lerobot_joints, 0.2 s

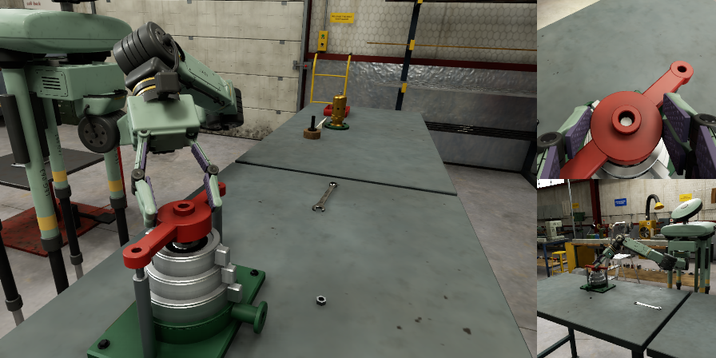R joints -8 102 67 95 108 75 -43, 725 -449 169, 52 -55 -66, -73 -68 0, 66. Torso joints 582. Base. Camera 925 -781 359, -25 89 -38, 96 29 4
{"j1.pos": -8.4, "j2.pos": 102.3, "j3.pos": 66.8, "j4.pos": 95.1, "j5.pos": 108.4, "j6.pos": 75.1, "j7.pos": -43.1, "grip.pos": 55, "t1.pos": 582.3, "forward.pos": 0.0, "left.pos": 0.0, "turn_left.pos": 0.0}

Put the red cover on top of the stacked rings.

{"j1.pos": -8.9, "j2.pos": 101.7, "j3.pos": 67.2, "j4.pos": 96.0, "j5.pos": 109.1, "j6.pos": 74.7, "j7.pos": -43.7, "grip.pos": 47, "t1.pos": 582.6, "forward.pos": 0.0, "left.pos": -0.2, "turn_left.pos": 0.0}
